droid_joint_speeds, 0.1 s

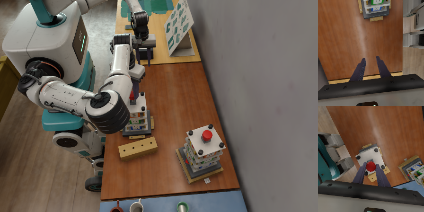R joints 109 38 -97 129 -76 84 -151, 319 -119 247, 0 0 -100, 86 -51 0, 35. L joints 92 43 -95 119 -90 87 -14, 380 150 179, 0 0 -100, -100 0 0, 41. Torso joints 386. Base. Camera 391 -721 931, 5 61 -79, 100 -9 -1

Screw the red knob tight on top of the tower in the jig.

[-0.06, -0.10, -0.08, -0.02, -0.11, 0.00, 0.07, 0.78, 0.00, 0.01, 0.00, 0.00, 0.00, 0.00, 0.00, 0.68, 0.000, 0.000, 0.000, 0.00]
